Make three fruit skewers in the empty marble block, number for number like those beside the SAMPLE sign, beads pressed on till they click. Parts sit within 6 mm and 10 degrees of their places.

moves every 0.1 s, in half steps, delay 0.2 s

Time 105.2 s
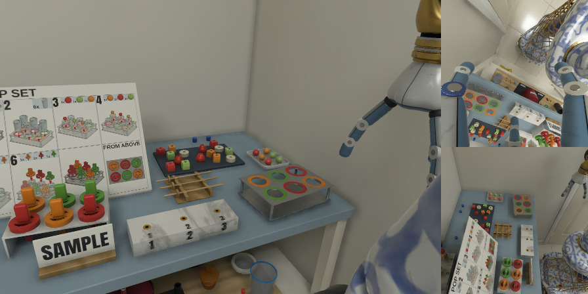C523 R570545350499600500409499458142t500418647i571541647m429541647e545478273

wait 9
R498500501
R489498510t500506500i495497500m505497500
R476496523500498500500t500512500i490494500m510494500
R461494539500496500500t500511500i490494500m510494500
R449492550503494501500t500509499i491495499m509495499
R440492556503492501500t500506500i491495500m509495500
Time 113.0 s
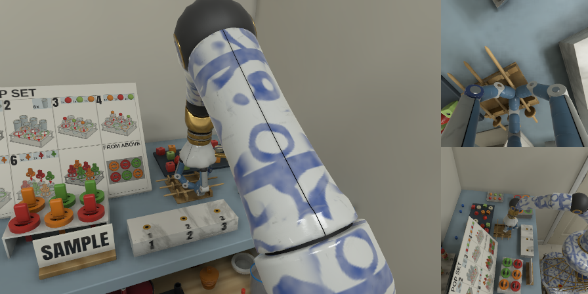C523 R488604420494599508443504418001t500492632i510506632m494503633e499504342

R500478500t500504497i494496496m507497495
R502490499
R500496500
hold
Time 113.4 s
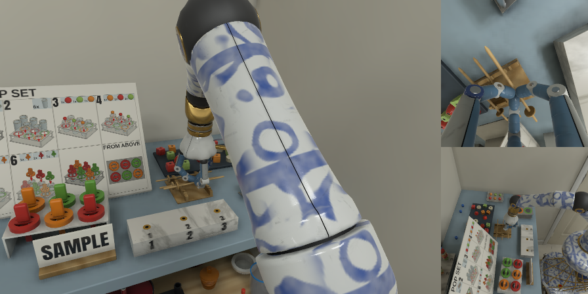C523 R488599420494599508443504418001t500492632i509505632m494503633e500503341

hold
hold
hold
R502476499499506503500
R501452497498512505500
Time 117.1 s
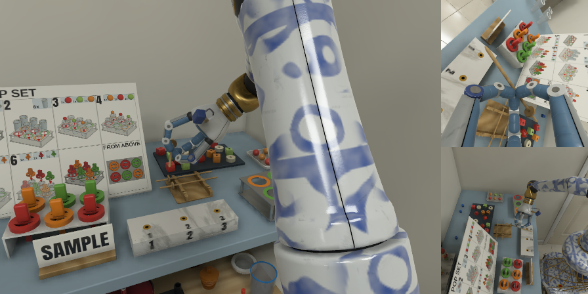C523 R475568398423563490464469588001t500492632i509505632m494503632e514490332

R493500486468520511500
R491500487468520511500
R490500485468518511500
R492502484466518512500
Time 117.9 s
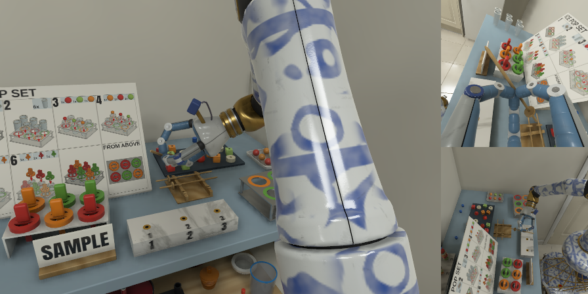C523 R471568391411545487491513599001t500492632i509505632m494503632e515492335

R489502483463514511500
R489502481463512511500
R490502480463510511500
R490504480464510509500
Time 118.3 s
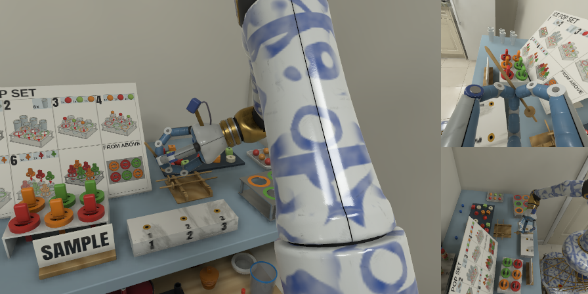C523 R469568387407534485499538593001t500492632i509505632m494503632e515493337

R488504479464510509500
R487504478462508510500e491510509
R487506478462508510500
R486508476462506510500
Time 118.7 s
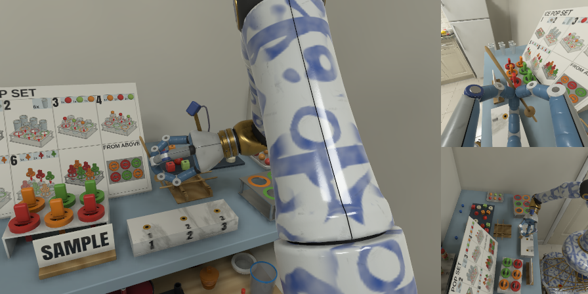C523 R467568383404524484502561579001t500492632i509505632m494503632e514495338

R486508471462506510500
R485510474464504509500
R488510479470502508500
R491508487480502505500
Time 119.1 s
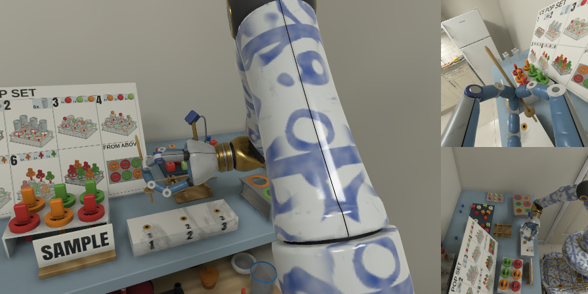C523 R464570378402513483501580560001t500492632i509505632m494503632e513497340

R496504493490500503500
R498502496496500502500
R499500498498500501500
hold
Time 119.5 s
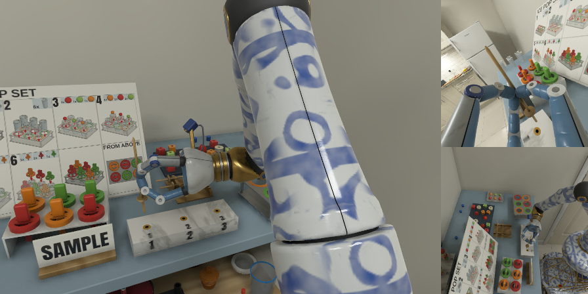C523 R463571376402509483499586552001t500492632i509505632m494503632e513498342

hold
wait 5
R505514493
R509526487
R510528488
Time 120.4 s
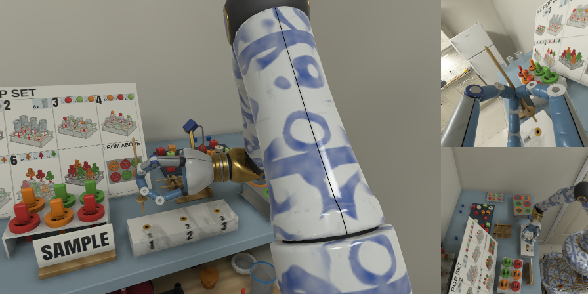C523 R463571375402509483499586551001t500492632i509505632m494503632e513499342

R506524495
R504522498
R502520499
R502520499
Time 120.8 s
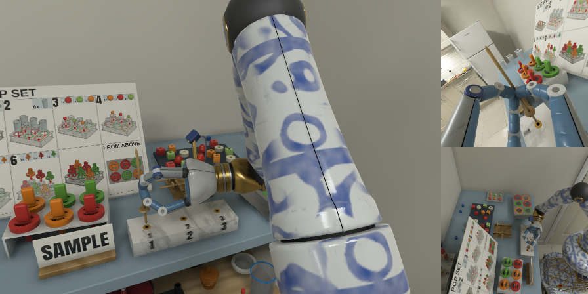C523 R464577374402508483499586551001t500492632i509505632m494503632e513502346

R500520500
R500522500
R503520501
R503512501t500500498i497498497m503499496
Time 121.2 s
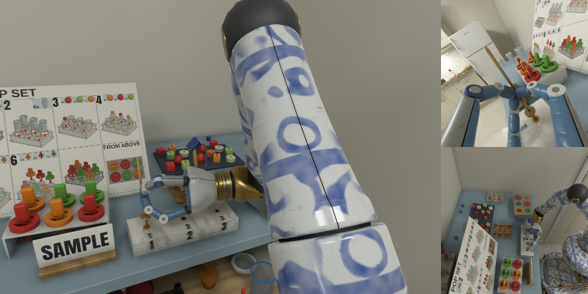C523 R464581373402508483499586551001t500492632i509505632m494503632e512505348

R500506500t500493500i503502499m495504499
Rt500489501i507504501m489507501
R500500500t500490502i508505501m489507501
Rt500494501m492505501
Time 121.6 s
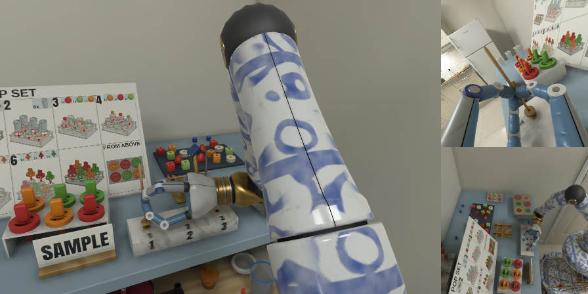C523 R465584374402509483499586551006t500488631i511506631m492504631e512506349

Rm497502500
hold
hold
hold
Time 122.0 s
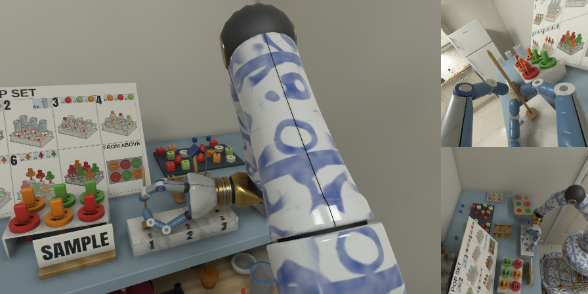C523 R465584374402509483499586551024t500480633i518510632m483510633e512506349

hold
R524488504e522492500
R546478508t500498500i501500500m499501500e539486499
R553474508503500501500
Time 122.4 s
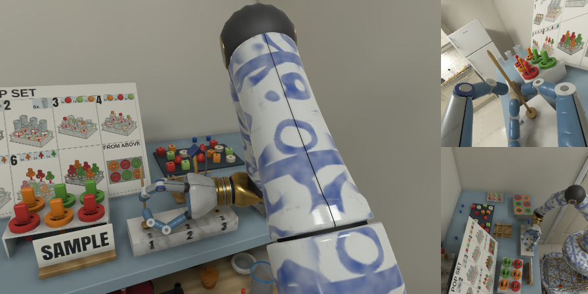C523 R465584374402509483499586551024t500480633i518510632m483510633e514505349

R541478507506500499500t500499500
R526480507518498496500
R517482512528496493500
R512484516536494491500
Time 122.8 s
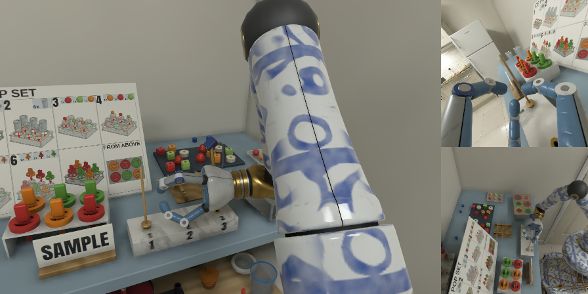C523 R475579375402510484499584554027t500478633i519510632m482511633e519502347

R511486519539494490500
R510490520539494490500
R508492521540492491500
R506494522539490490500
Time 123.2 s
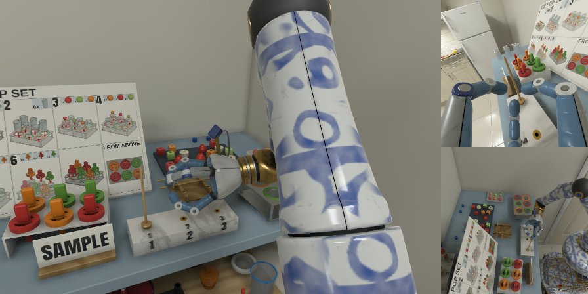C523 R477576379403521484502567574027t500479633i519510632m482511633e520497343

R505494520539490490500
R505494520539490490500
R505496520539488490500
R505496520539486488500
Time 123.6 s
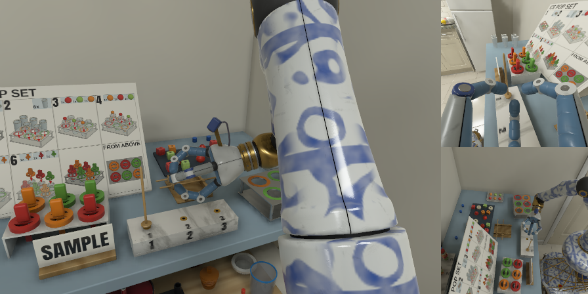C523 R479575383406531485500543590027t500479633i519510632m482511633e520495340

R504496518539486488500
R504496518537486489500
R503496516537484489500
R503498516537482489500
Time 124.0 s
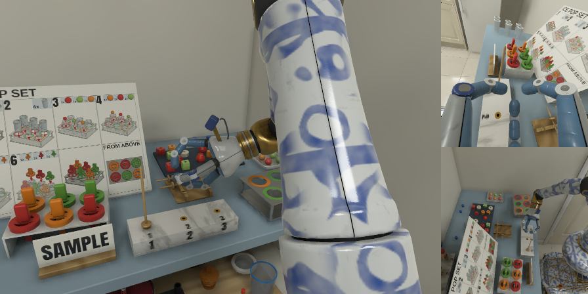C523 R480575387411543486492516598027t500479633i519510632m482511633e520493337

R504498518537482489500
R503498519534482488500
R502498517534480488500e488496490
R501500515534478488500
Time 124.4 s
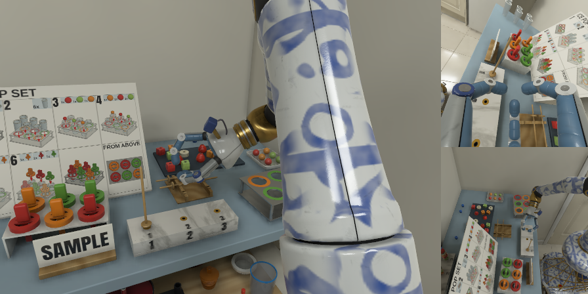C523 R481575391416553488480490598027t500479633i519510632m482511633e519491335

R503500516534478488500
R503500516534478488500
R502500517533476486500
R502500517531476487500
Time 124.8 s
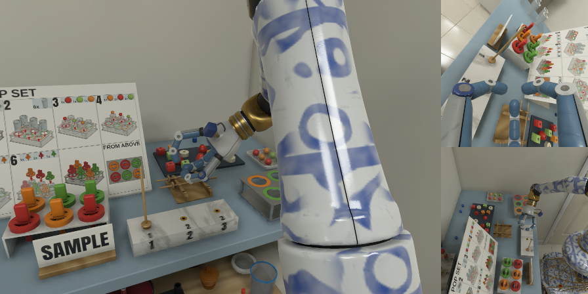C523 R481575394423563490464469588027t500479633i519510632m482511633e517490333

R503500516530476488500
R503498516530474488500
R502500517529472486500
R502500517529472486500
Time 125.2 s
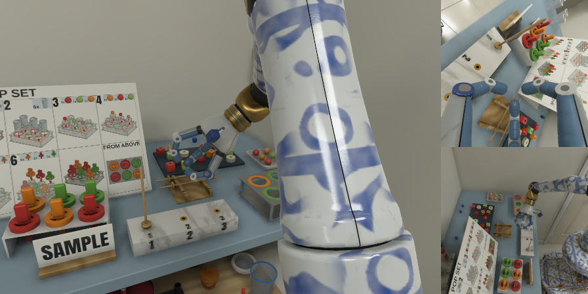C523 R482575398430571492446455571027t500479633i519510632m482511633e517490332

R502502517529472486500
R502500517528472484500
R502502517526472485500
R502502517524470486500
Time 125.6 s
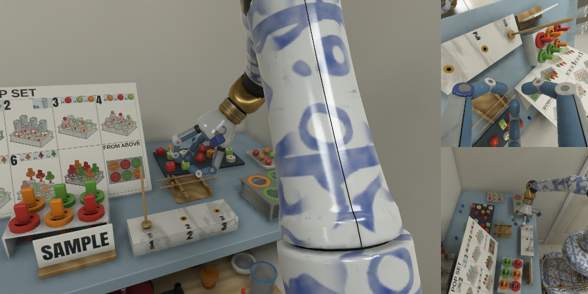C523 R482576402439579495429449548027t500479633i519510632m482511633e515490332

R502504517523468484500
R501504520523468484500
R503504519523468484500
R503504519522468485500
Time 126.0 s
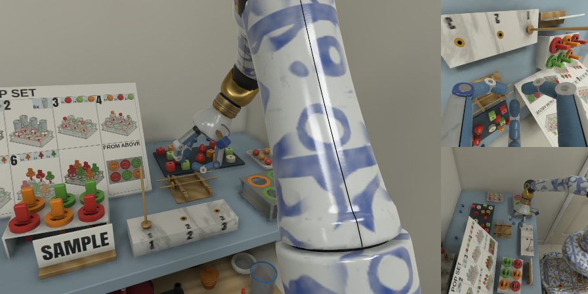C523 R483577405449586497415451521027t500479633i519510632m482511633e514491332

R502504517519468484500e484508503
R503504519519468484500e482508504
R501506520519466484500
R502508521518466482500
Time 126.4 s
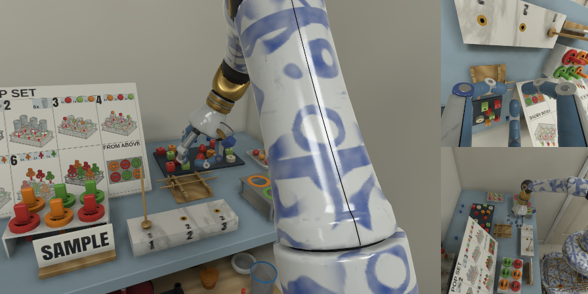C523 R484578409459591499409460493027t500479633i519510632m482511633e511492333

R502510523516466483500
R502510521516464483500
R502510523515464481500
R502514523514464482500
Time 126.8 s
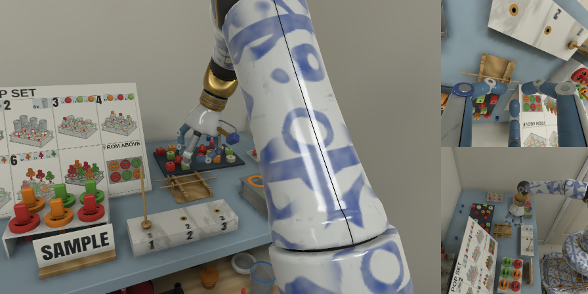C523 R484580414470595502410473465027t500479633i519510632m482511633e508494336

R503516525512464483500
R505520529511466481500
R503526530511464481500
R502536532509464482500
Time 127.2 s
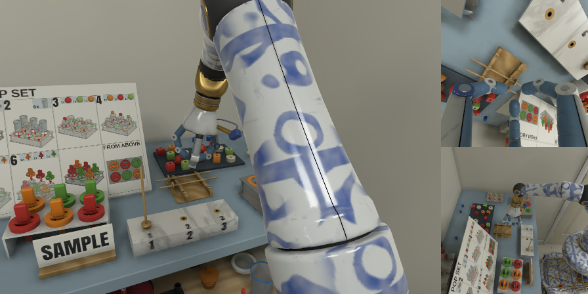C523 R486584420483598505422490438027t500479633i519510632m482511633e506498339

R505540533509466482500
R504538527506472484500
R502530517504480489500
R502518508504490494500
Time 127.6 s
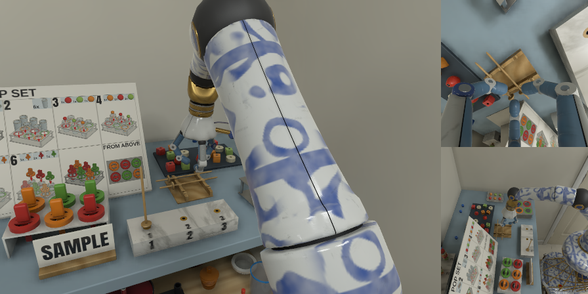C523 R487591426493599508438502422027t500479633i519510632m482511633e503505345

R502510504
hold
R500500500500500500500
hold
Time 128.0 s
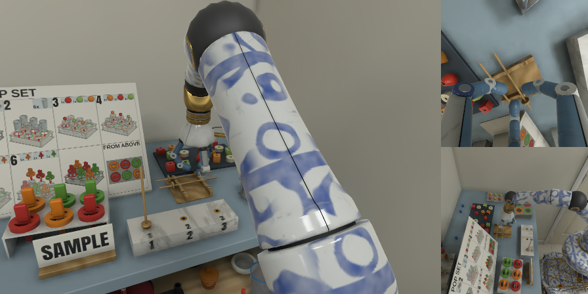C523 R487595427496600509443505418027t500479633i519510632m482511633e502506346

hold
hold
R490510507t500502500i498499500m502499500
R479522512499500503500t500502499i498499499m503498499
R480536510t500502500i498499500m501499500e487526515
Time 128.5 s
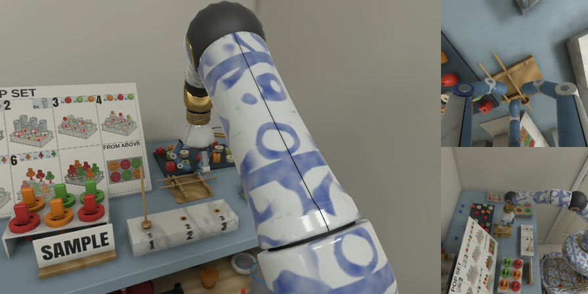C523 R486595428496600509443505418026t500479633i518510632m482510633e502507346

R489542505t500502499i498499499m502499499e488522512
R496538502t500503499i496498498m504498498e493516508
R500526500t500500501i500500501m500500501e496508506
R500514500t500499501m499501501
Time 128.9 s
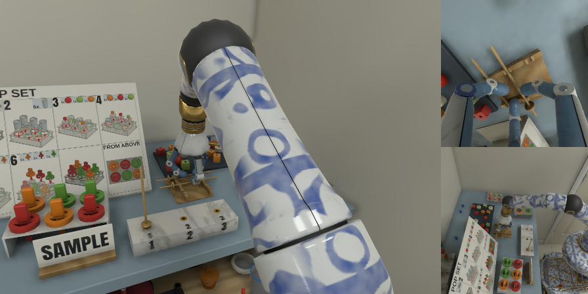C523 R483604429495600508443504418018t500482632i515508631m486508631e500512349

Rm498501501
hold
Rt500503500i497499500m502498500
Rt500505500i495498500m504498500
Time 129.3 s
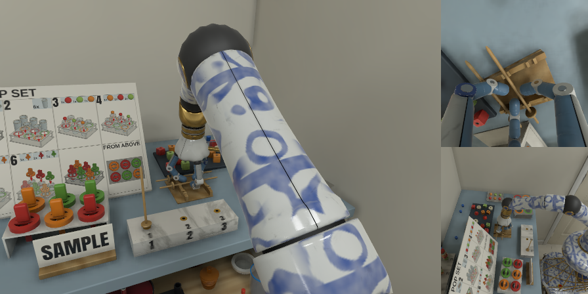C523 R483605429495600508443504418022t500481633i516509633m484509632e499512349

R500500500t500505500i495497500m504498500
Rt500505500i495497500m504498500
Rt500504500i495497500m504497500
Rt500505500i495497500m504497500
Rt500505500i500500499m504497500
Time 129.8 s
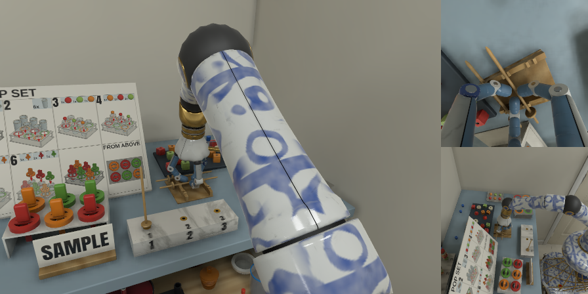C523 R483605429495600509443504418010t500488633i511506633m489507633e499512349

Rt500505500m505498500
Rt500506499m505498500
Rt500501498i497498498m502500498
R502502499t500502497i494496497m504498496
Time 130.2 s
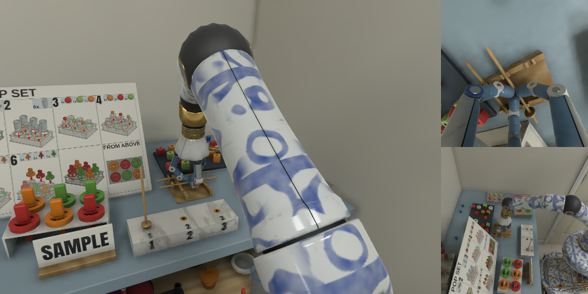C523 R483605430495599509443504418003t500492634i511507633m493504633e499512349

Rt500503497i493496497
Ri494496497
hold
R500500500
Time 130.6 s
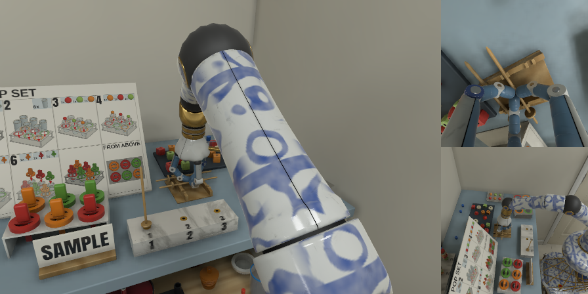C523 R483605429495600509443504418002t500492633i509506633m493504632e499512349

R500492500
R500480500
R500470500
R500470500
R500478500
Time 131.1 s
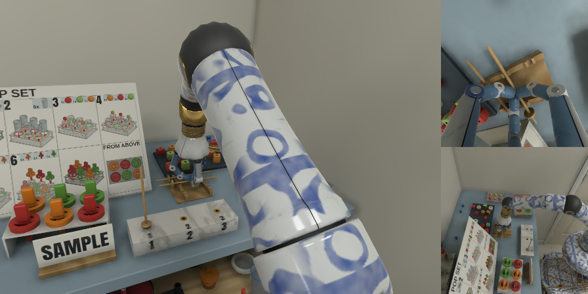C523 R483602429495600509443504418002t500492633i509506633m493503633e500511349

hold
R500496500
hold
hold
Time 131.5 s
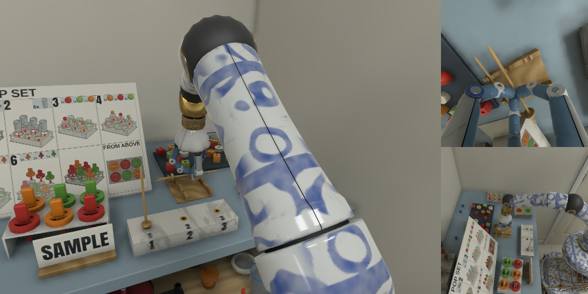C523 R483599429495600508443504418002t500492633i509506633m493503633e500510348

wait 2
R500478500499504503500
R502454499499512507500
R502438495497522512500
R501436488494530516500
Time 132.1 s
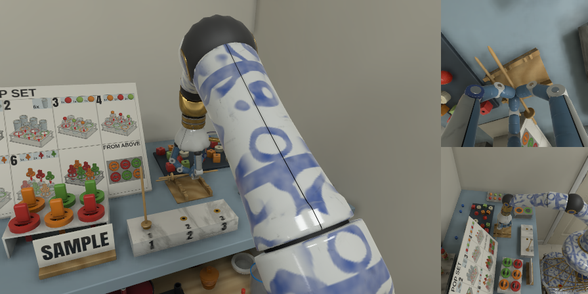C523 R483596429494599508441503419002t500492633i509506633m493503633e501508347

R501444484491534518500
R501454484489534519500
R501464484488534517500
R501472484488534517500
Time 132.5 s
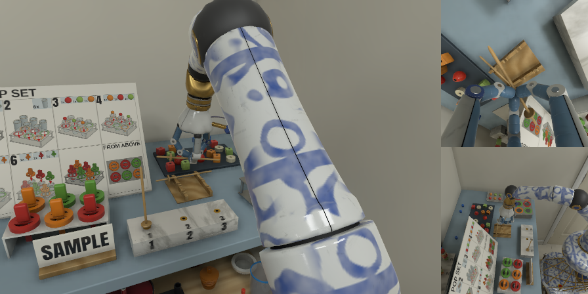C523 R483583427484599507425492434002t500492633i509506633m493503633e505503344

R501478484488534517500e508486489
R503482483488532517500e508488489
R501484484486532518500
R501486484484534517500
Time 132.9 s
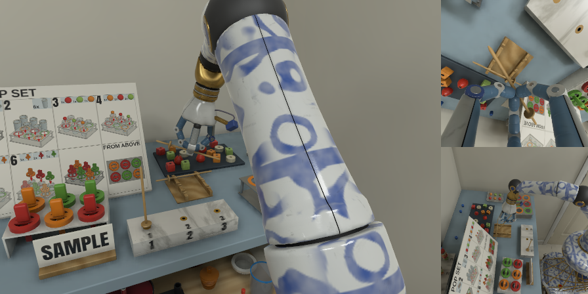C523 R483578424474596504413478455002t500492633i509506633m493503633e508499342

R501488484483534515500
R501490484483532515500
R501490484484530517500
R502492486481530516500
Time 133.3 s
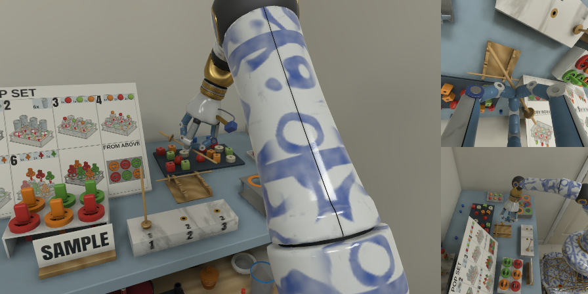C523 R483575420463593501409464480002t500492633i509506633m493503633e510497340

R502492486481532516500
R500494487480532514500
R499494485480530514500
R500496487478528515500
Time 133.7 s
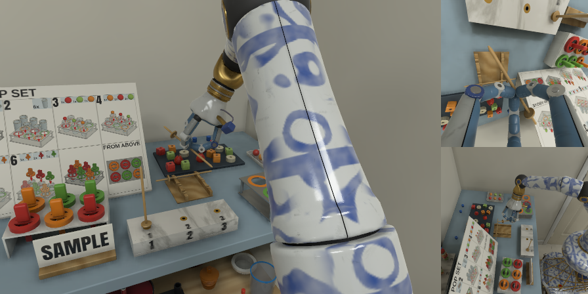C523 R483573417453588498412453507002t500492633i509506633m493503633e513496339

R502496486477528516500
R502496486476528514500
R499496485476528514500
R499496485476528514500
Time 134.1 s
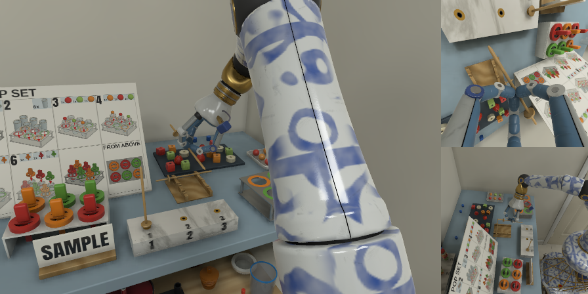C523 R483572414443582496421448533002t500492633i509506633m493503633e515495339

R500496487473528513500
R500498487473526513500
R502500486473524513500
R502498486473524513500e502502504
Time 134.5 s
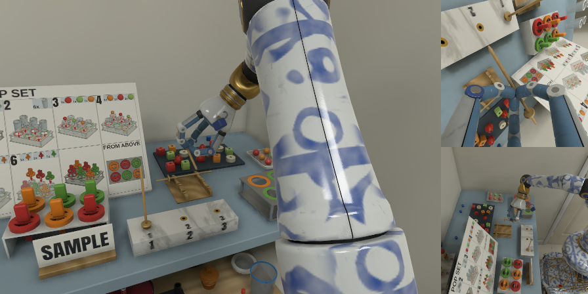C523 R482571411435576493435450557002t500492633i509506633m493503633e517495339

R499498485470524512500
R497498486470524512500
R500498487470522512500
R502500486470522512500
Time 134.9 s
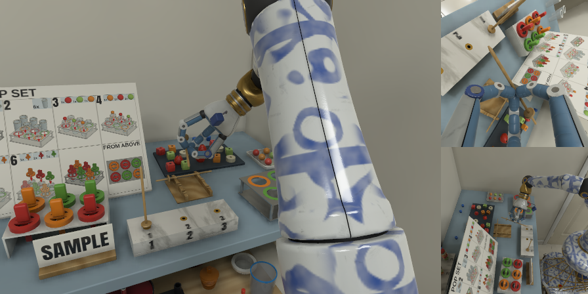C523 R482570408427568491452458577002t500492633i509506633m493503633e518495340

R501500484469522513500
R501500484469520513500
R501500484468518511500
R500500487468518511500
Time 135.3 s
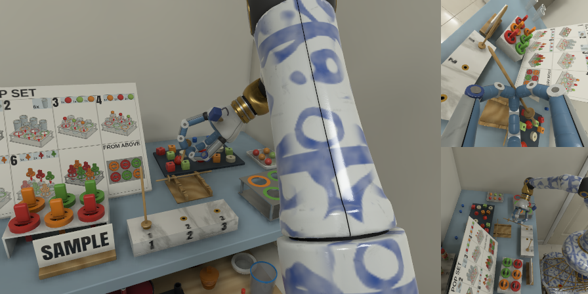C523 R482570405420559489469474591002t500492633i509506633m493503633e520495341

R499500485466518512500
R501502484465518510500
R499502485465516510500
R498502483465516510500
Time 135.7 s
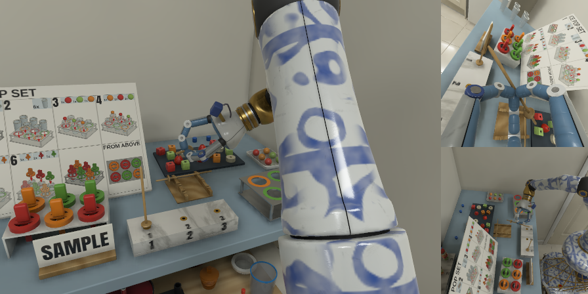C523 R482569402414549487483495598002t500492633i509506633m493503633e521496342

R500500482465514510500
R500502482465512510500
R500502482465512510500
R500504482463512511500
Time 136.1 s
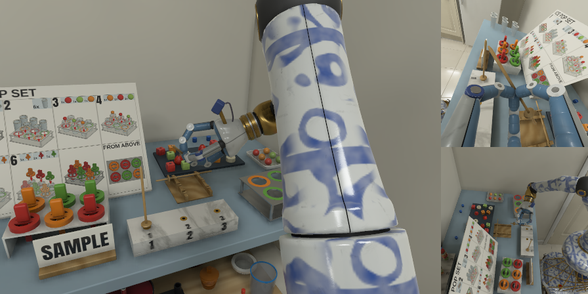C523 R482569398409539486493520598002t500492633i509506633m493503633e522497343

R499502480463510511500
R499504480463510511500
R498504479462508510500
R499504476462508510500
